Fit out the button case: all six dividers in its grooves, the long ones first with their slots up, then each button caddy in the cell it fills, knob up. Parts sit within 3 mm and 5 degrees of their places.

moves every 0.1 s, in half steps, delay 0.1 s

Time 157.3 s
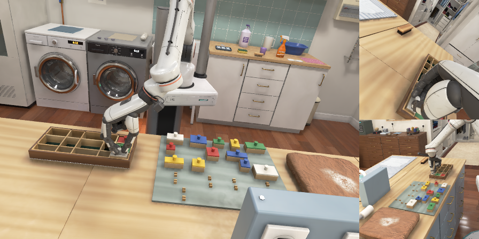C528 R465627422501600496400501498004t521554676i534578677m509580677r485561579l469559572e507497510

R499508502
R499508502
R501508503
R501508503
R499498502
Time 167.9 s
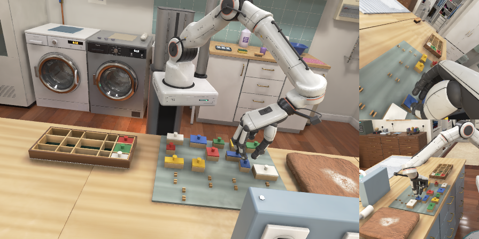C528 R578624429500600499400500501016t522548676i533585678m509586678r486557594l470555584e555513507

hold
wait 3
R496498501
hold
R497498501
hold
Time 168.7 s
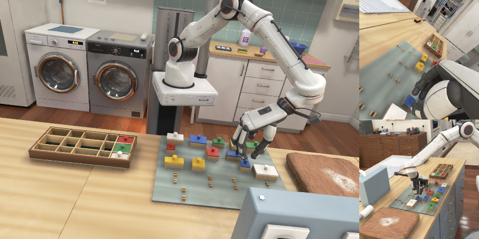C528 R577624429500600499400500501016t522548676i533585678m509586678r486557594l470555584e554512508

R499500502
R497506501
R497512503
R497516503
R497518501
R497516501
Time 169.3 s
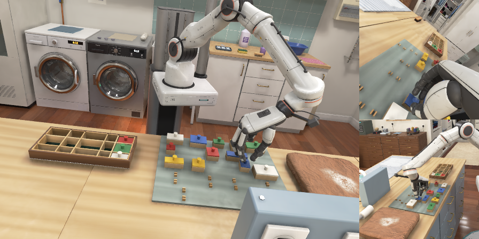C528 R577628429500600499400500501016t522548676i533585678m509586678r486557594l470555584e555514507

R497512501
hold
hold
Ri501500500
hold
hold
R497500501
R497502501
R497498501i500501500
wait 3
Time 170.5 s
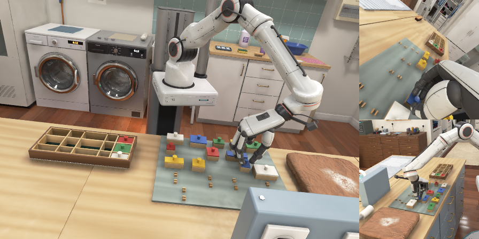C528 R577629429500600499400500501017t521547676i534586678m509586678r486557594l470555584e555515506

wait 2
Rt500499500
Rt500504500i500496500m500496500
hold
Ri500495500m500496500
Rt500503500i500495500m500496500
Rt500503500i500495500m500496500
Rt500499500i499500500m500495500
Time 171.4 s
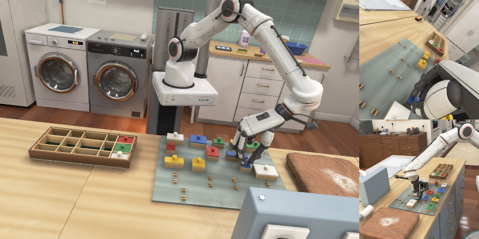C528 R577629429500600499400500501007t522551677i534580679m509580678r486557594l470555584e555514506

Rt500504499i499498499m500499499
Rt501511497i499495498m500497498r500501496l500501497
Rt501516495i499492497m500496497r500500496l501501496
Rt501512496i499494498m500496498r500500496
R497488501i498493498m500495498r500500496l501501496
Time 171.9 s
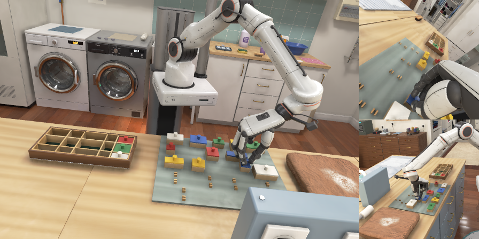C528 R577629429500600499400500501004t522554676i534579678m509580678r486557590l470556581e555515506

R497468501t501511497m500494498r500500496
R490446503r500501496l501501497
R480432503t501512496r500501496l500501497
R452440509r500501496l500501497
R421460512t501515495i498492497m499494497r500501496l500501497
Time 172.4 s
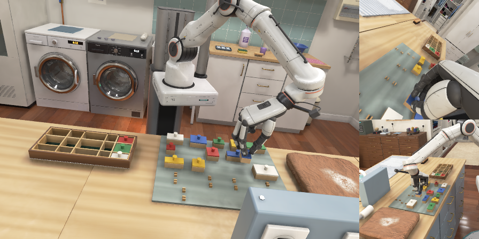C528 R570615430500600499400500501004t522553676i534579678m509579678r486558583l470558575e550507511

R401480516t501516495i498491497m499493497r500501496l500501497
R396492518501498503500r499501497
R393498519501498504500r499502498
R394500518499498504500
R394500518499498504500
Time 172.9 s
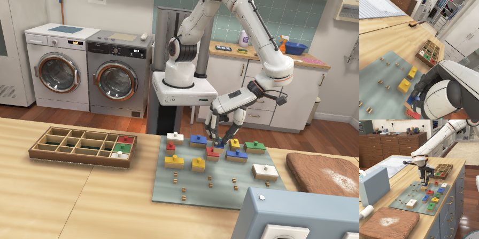C528 R545614434500600498400500499004t521554676i534579678m508579678r486560580l469559572e536496518

R393498519501498504500
R394498518
R391498519500500506500
R393500519498498506500
R396500518
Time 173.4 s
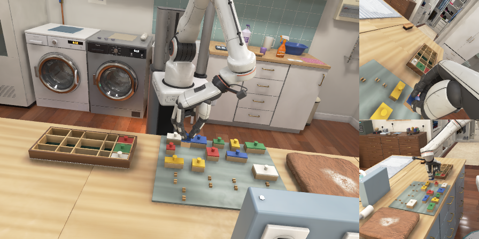C528 R516614438498600498400498496004t521554676i534579678m508579678r486560580l469559572e524490525

R396498518499500504500
R394498518500498506500
R394498518
R394500518
R394500518498500506500
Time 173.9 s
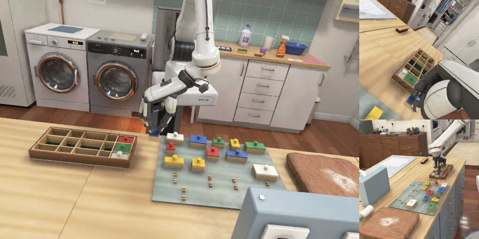C528 R487614442496600498400496495004t521554676i534579678m508579678r486560580l469559572e515487530

R396498518498498506500
R398498519
R403500516498498506500
R414506514
R430514511
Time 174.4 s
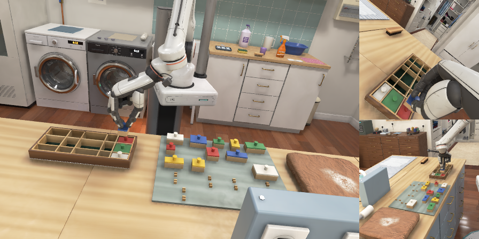C528 R460615446494600497400494493004t521554676i534579678m508579678r486560580l469559572e508486533

R452522509
R477528505
R493524502
hold
hold
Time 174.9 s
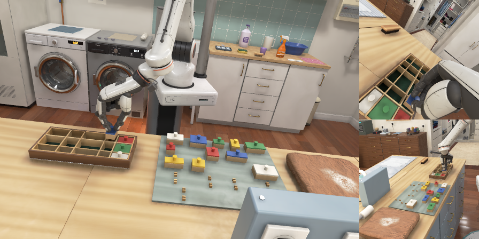C528 R453620447493600497401493493004t521554676i534579678m508579678r486560580l469559572e506487529

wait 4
R501500503
hold
hold
hold
R500500500503496499500
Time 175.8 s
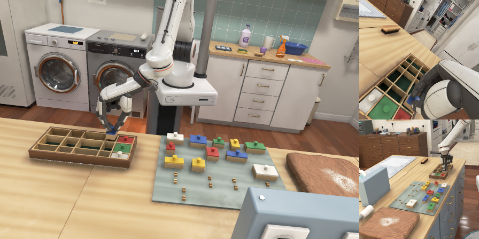C528 R453620447493600497401492493004t521554676i534579678m508579678r486560580l469559572e506487529

R499504497503494497500
R497506497
R497508501501498498500
R499508502
R501508503
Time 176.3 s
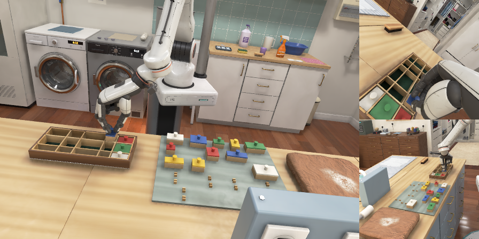C528 R453623446495600498401495490004t521554676i534579678m508579678r486560580l469559572e505488528

R502508501
R502508501
R499508502
R499508502
R499510502
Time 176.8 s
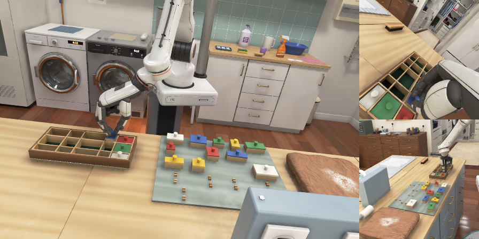C528 R453625446495600498401495490004t521554676i534579678m508579678r486560580l469559572e505489526

R501508503
R501508503
R500508500
R499510502
R499510502
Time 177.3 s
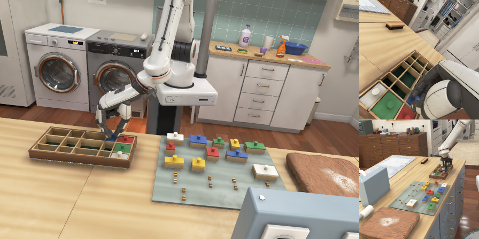C528 R453628446495600498401494490004t521554676i534579678m508579678r486560580l469559572e504490524

R501508503
R499498502
Rt501514495m500492496r500501499
hold
hold
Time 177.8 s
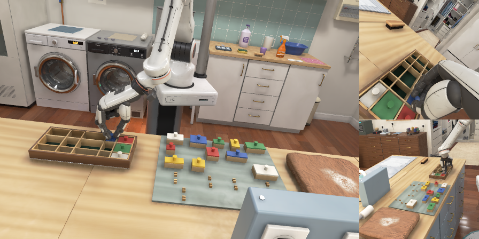C528 R453628446495600498401495490004t521554676i534579678m508579678r486561579l469559572e504490524

hold
hold
Rt501510497i499494498m500495498
Rt500502499i500499499m500499499
Rt500499500i500501500m500501500
Rt500499500i500502500m500501500
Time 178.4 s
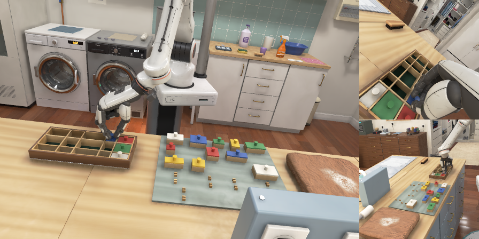C528 R453628446495600498401494490006t521552676i534579678m508579678r486561579l469559572e504490524

Rt500499500i499502500m500502500
Rt500498500i500502500m500503500
Rt500496500i500504500m500504500
Rm500504500
Rt500499500i500504500r500499502l500499502
